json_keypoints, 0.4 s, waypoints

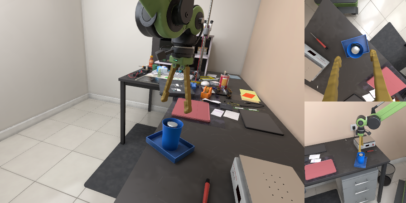R 257 -650 176, -1 0 -100, 98 18 -1, 96. Camera -157 -332 385, 81 -45 -37, -46 -89 7
{"arm": {"points": [257.7, -649.8, 296.4, 199.9, -660.2, 176.8, 313.9, -638.9, 176.1]}}

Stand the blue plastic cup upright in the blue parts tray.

{"arm": {"points": [257.0, -650.5, 322.3, 199.5, -661.0, 202.5, 313.6, -639.7, 202.1]}}
